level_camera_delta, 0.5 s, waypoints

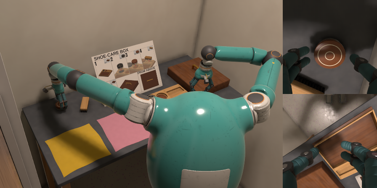R 355 934 1187, 0 100 0, -100 0 -4, 42, tips 0 -30 145, 12 29 147, -12 29 147. L -411 1102 1249, 0 100 1, -54 0 84, 77, tips 0 48 146, 12 -47 147, -12 -47 147. Base. Camera 1145, 3 63 77, 100 -5 0

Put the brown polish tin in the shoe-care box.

R500500500t500500500i500500500m500500500 L500515500500500500467t500478497i500518499m500518499
